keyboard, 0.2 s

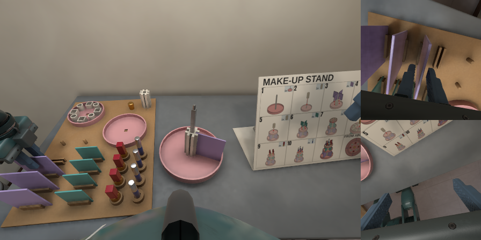R 351 180 191, 1 100 -1, 99 -1 -16, 110. L -405 398 241, 0 100 0, -8 0 100, 21. Base. Camera 499, 0 70 71, 100 0 0

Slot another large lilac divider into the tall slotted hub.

L> x21
